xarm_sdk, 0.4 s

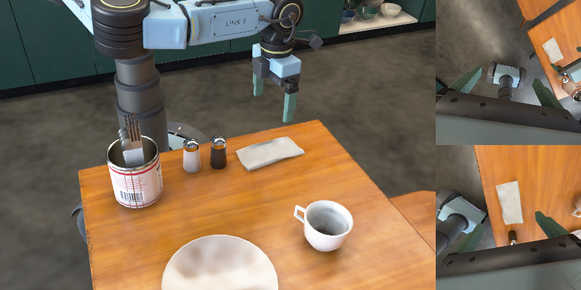R 508 -184 887, 3 -2 -100, 80 -60 4, 110. L 459 76 1094, 0 0 -100, 0 -100 0, 110. Camera 741 -935 1415, -34 69 -64, 90 44 0
right.set_servo_cartesian([508.1, -183.8, 886.7, 177.6, -0.1, 53.1])
right.set_gripper_position(850)
left.set_servo_cartesian([459.4, 76.0, 1093.5, 180.0, 0.0, 0.1])
left.set_gripper_position(850)

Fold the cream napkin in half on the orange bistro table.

finish()
